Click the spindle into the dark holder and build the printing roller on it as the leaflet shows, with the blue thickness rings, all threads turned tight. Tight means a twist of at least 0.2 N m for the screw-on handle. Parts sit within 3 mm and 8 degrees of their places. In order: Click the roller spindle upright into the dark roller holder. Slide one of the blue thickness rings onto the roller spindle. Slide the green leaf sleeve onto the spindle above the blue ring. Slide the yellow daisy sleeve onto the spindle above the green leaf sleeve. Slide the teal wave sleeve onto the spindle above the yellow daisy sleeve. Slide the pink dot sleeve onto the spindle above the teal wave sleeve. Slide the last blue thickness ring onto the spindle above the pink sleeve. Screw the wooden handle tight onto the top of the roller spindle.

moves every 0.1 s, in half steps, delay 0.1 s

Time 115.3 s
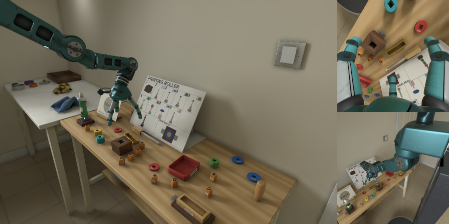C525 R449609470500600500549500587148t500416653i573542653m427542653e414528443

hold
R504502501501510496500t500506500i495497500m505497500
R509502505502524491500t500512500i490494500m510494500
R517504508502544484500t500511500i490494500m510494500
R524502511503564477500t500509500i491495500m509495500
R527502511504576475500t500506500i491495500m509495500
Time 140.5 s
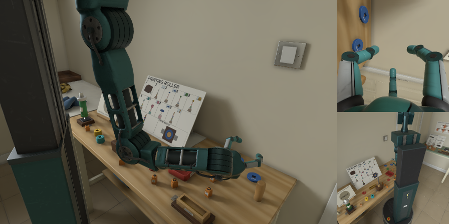C525 R573609402563521575524403506074t500455653i539523653m461523653e480593383

R523492538432454473500
R523494534432454475500
R524498532430452475500
R530506526432452477500
R536514521432452479500
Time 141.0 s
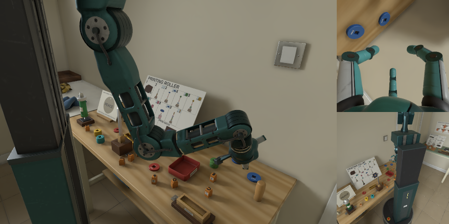C525 R579610410538556574488424564074t500455653i539523653m461523653e493590385

R543524515431452483500
R549532510429450487500
R552542504431448491500
R552548498431446495500
R548552493432446499500
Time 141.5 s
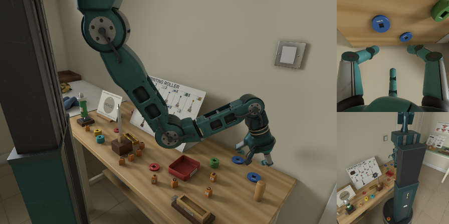C525 R590620411518587546451468581074t500455653i539523653m461523653e508583393

R541552491434446501500
R529548492440448504500
R520540495446452508500
R512528495462464507500
R506518498476478504500
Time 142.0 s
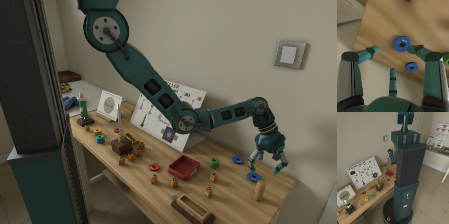C525 R597631408503600503420500560074t500455653i539523653m461523653e517575402

R502508498490490501500
hold
hold
hold
R487508487500510500500
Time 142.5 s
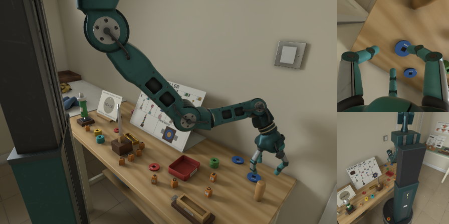C525 R597632408502600499417502556074t500455653i539523653m461523653e517575402

R476514478500516500500
R476516478500516500500
R487516489500510500500
R496524496
R500532500
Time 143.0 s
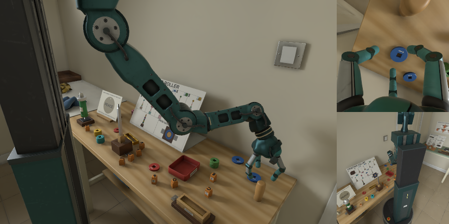C525 R593637404502600499423502564074t500455653i539523653m461523653e514578401

R500530500
R500520500
R500510500
R500504500
hold
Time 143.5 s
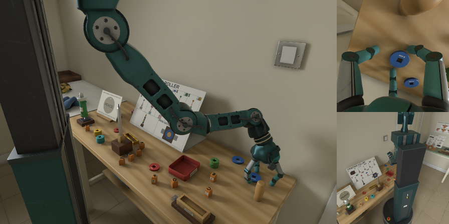C525 R593641404502600498423502564073t500455653i539523653m461523653e515577401

hold
R500504500t500506500i495497500m505497500
R500506500t500512500i490494500m510494500
Rt500513500i489494500m510494500
Rt500506500i489494500m509495500
Ri499499500m501499500
Rt500502498i495497498m504498498
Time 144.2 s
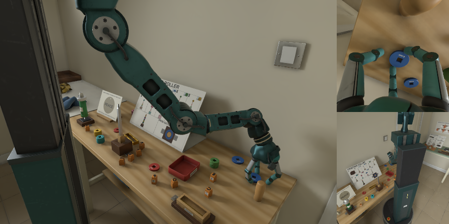C525 R593641404502600498423502564054t500468653i533519653m469518653e515577401

Rt500503499
Rt500502499
hold
R500502500
R500490500
R498474500500496498500
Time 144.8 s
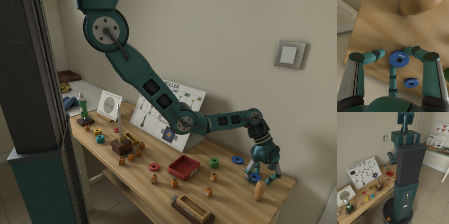C525 R593641404502600499423502564053t500470651i533519652m469518652e515577401

R486462499500480500500
R464460497500460502500
R437474493500440502500
R417492488500430500500
R419510488500438500500
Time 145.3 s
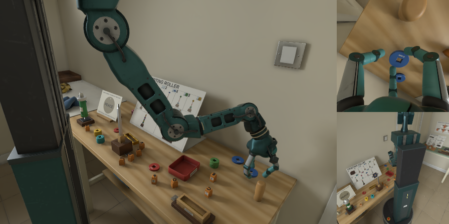C525 R584633403502600499407502537053t500470651i533519652m469518652e500587396

R437518493500454498500
R466514496500474500500
hold
hold
R500502500
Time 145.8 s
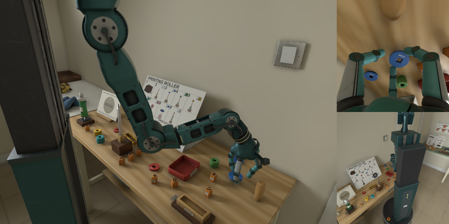C525 R573636402503600499400503509053t500470651i533519652m469518652e490591393

hold
hold
hold
R498500498
hold
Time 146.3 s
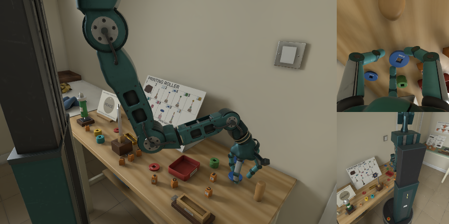C525 R573636401503600499400503509053t500470651i533519652m469518652e490591393

hold
hold
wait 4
R500492500e500492500
R500480500e500480500
R500466500e500466500
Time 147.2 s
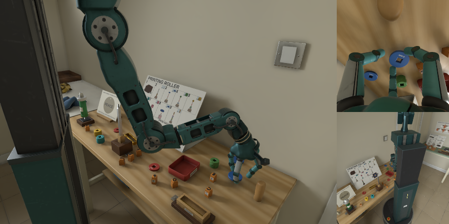C525 R573634401503600499400503509053t500470651i533519652m469518652e490589393

R500454500e500458500
R500444500e502454500
R500448500e502454500
R500450500e500454500
R500456500e500454500
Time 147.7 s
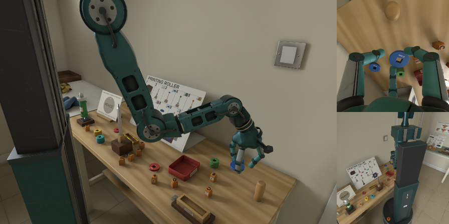C525 R573621401503600499400503509053t500470651i533519652m469518652e490578393

R500456500e500454500
R500456500e500456500
R500456500e500458500
R500458500e500458500
R500458500e500458500
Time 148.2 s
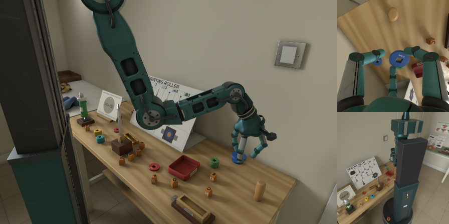C525 R573609401503600499400503509053t500470651i533519652m469518652e490567393

R500458500e500458500
R500458500e500458500
R500460500e500458500
R500466500e498458500
R500478500e496466500
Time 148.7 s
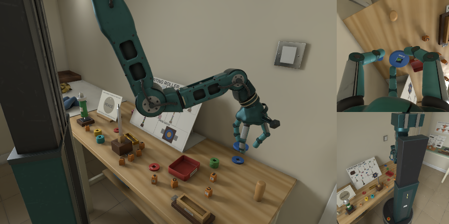C525 R573600401503600500400503509053t500470651i533519652m469518652e490556393

hold
hold
hold
hold
hold
hold
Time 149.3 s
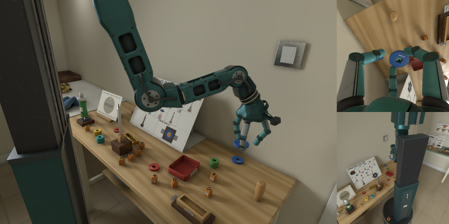C525 R573599401503600499400503509053t500470651i533519652m469518652e490554393

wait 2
B499500506
B496500521
R500498502 B494500538
B492500548
R496498504 B493500544
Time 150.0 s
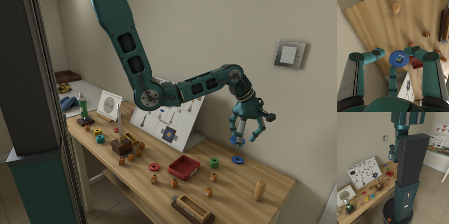C525 R569599413503600500400503500053t500470651i533519652m469518652e487554396

R498500502 B496500528
hold
R504502496
hold
hold
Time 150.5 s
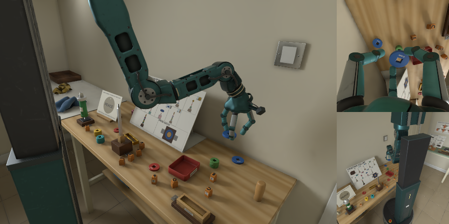C525 R567599417503600500400503496053t500470651i533519652m469518652e486554398

hold
hold
hold
hold
hold
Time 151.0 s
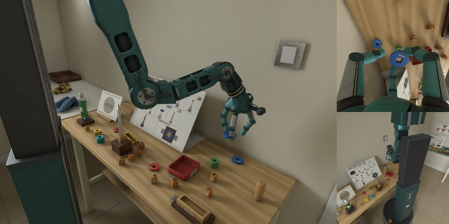C525 R567599417503600500400503497053t500470651i533519652m469518652e486554398

hold
hold
hold
hold
hold
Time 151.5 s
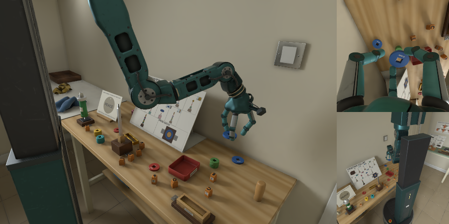C525 R567599417503600500400503497053t500470651i533519652m469518652e486554398

hold
hold
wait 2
R485500509510512505500
R469502518519528511500
R448504531531546520500
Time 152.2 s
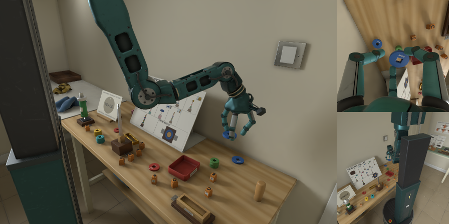C525 R565599418501600504400501502053t500470651i533519652m469518652e484554398

R434504540541560526500
R425506546542570528500
R423506548540574530500
R423504550538574532500
R423504550538576534500
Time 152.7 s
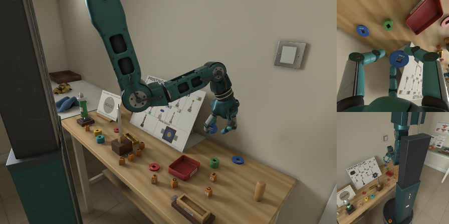C525 R547600430491591540419470550053t500470651i533519652m469518652e475556396

R423502552534578534500
R423502554530578536500
R421500552526576536500
R421500550524576535500
R423498546518574535500
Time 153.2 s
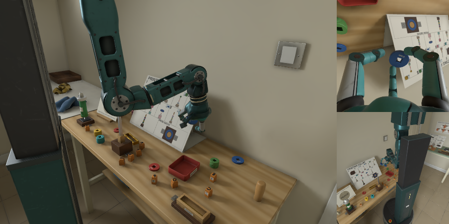C525 R528600443504575565478437574053t500470651i533519652m469518652e461558391

R425496542514572535500
R428494536512568533500
R428492534510564533500
R430488532508562533500
R430486530504560532500
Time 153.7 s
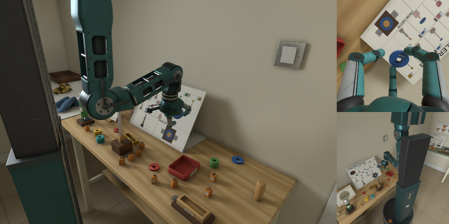C525 R509599453524573564541432561053t500470651i533519652m469518652e453557384

R430484526502556532500
R428480526502554532500
R427476522500554534500
R425474518496554536500
R425470516494554536500
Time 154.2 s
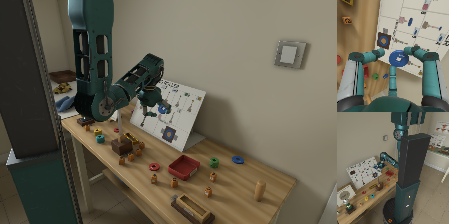C525 R491594458532581550581450529053t500470651i533519652m469518652e455557380

R423466514492554536500
R421464510490552537500
R416462505486552539500
R408458501480550541500
R400458496476548539500
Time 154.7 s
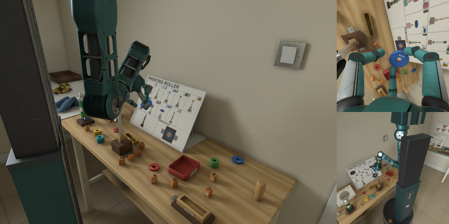C525 R467585459520595523598483486053t500470651i533519652m469518652e459558386

R398460492474540537500
R403464488474532531500
R426474490479522523500
R452484493485512515500
R478492497
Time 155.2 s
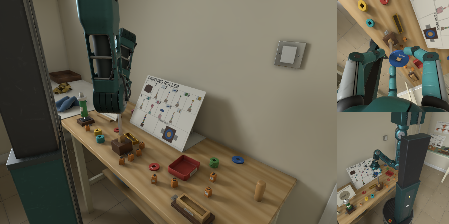C525 R447578455502600501593498464053t500470651i533519652m469518652e460558395

hold
R500500500
hold
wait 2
R502500502
hold
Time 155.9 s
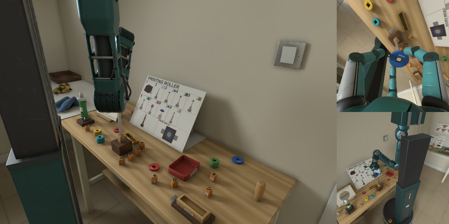C525 R445577455500600500593500464053t500470651i533519652m469518652e460558395

hold
hold
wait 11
R505514490500506500500
R507526482500510500500
R505524484500508500500
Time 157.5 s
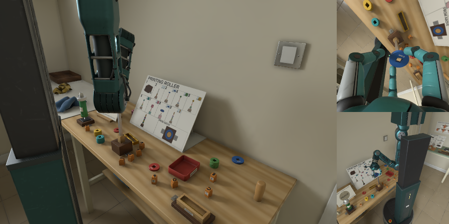C525 R446580453500600500592500460053t500470651i533519652m469518652e460558391

R502514492
R500518500
R500528500
R500530500
R500526500
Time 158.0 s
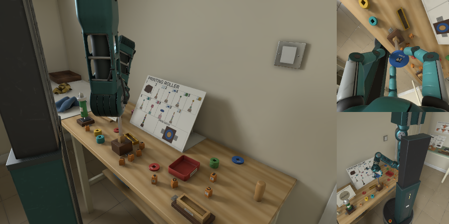C525 R446586453500600500591500459053t500470651i533519652m469518652e460558387

R500520500
R500514498
R500510500500502500500
R502506502500508500500
R502504504500530500500
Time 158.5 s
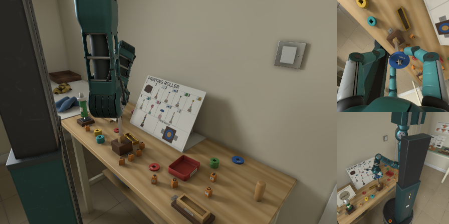C525 R447589453500600500589500455053t500470651i533519652m468518652e460558385

R504502506500552500500
R506500506500566500500
R508502506500568500500
R504514506496550496500
R502530506490526491500
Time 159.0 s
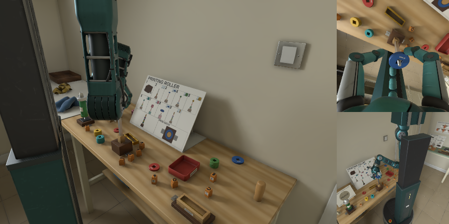C525 R448590454501600498559498420053t500470651i533519652m468518652e461557380

R498544506481508485500
R498550504473502480500
R496552504469500478500
R498554504467500478500
R498554504469500478500
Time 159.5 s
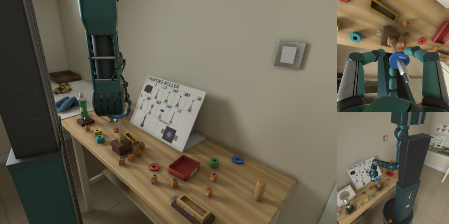C525 R448604455519594472553466422053t500470651i533519652m468518652e460558392

R498552502473500482500
R498552500485500489500
R498556500494500496500
R500558500
R500556500
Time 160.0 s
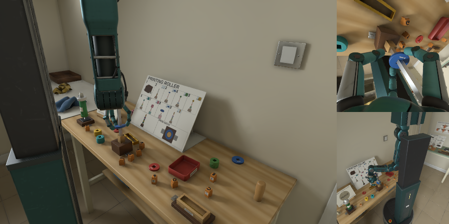C525 R448617455525589462550455426053t500470651i533519652m468518652e458557399

R500546500
R500534500
R500518500
hold
hold
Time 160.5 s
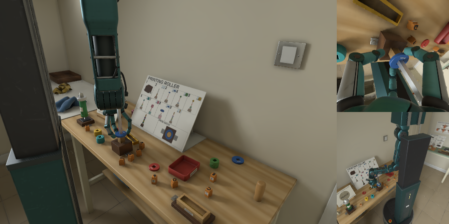C525 R448624455525589463550455426053t500470651i533519652m468518652e458557399

hold
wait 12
Ri496498499
R500498500t500497501i498499500m502499500
Rt500492501i501501500m498501500
R498494502t500489501i503502501m496502501
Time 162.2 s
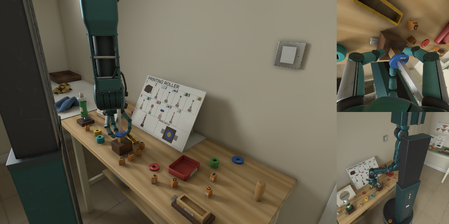C525 R448624455525589463550455426058t500465652i534520652m467519652e458557399

R491474512
R487452523502504502500i502501500
R494446542505520510500
R513456555511542519500
R555474559515558521500
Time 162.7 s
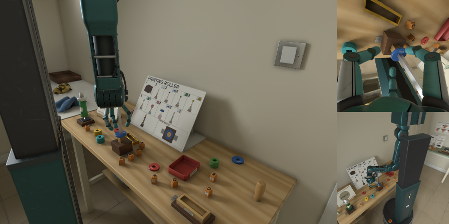C525 R448613464510593464538463415066t500459653i536521653m465520653e458557404

R595490550517562517500
R621502521515556511500
R629510487514548505500
R627514457510542499500
R618514439508538494500
